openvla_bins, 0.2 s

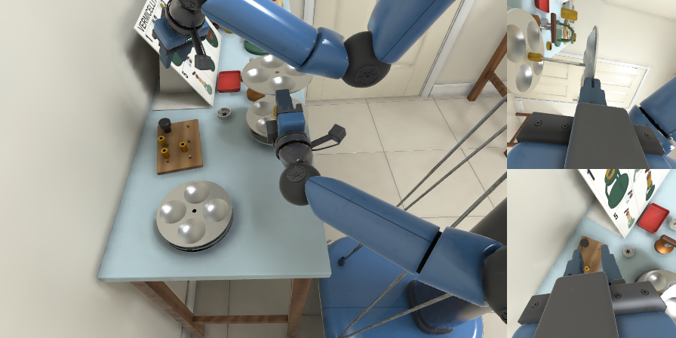R -178 -250 680, -39 19 90, 74 -52 43, 33. L 64 -156 660, -8 -82 57, -6 -57 -82, 3. Base. Camera 1442, -6 -61 -79

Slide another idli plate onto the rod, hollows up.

128 128 128 128 128 128 89 128 131 132 133 128 128 0 128 128 128
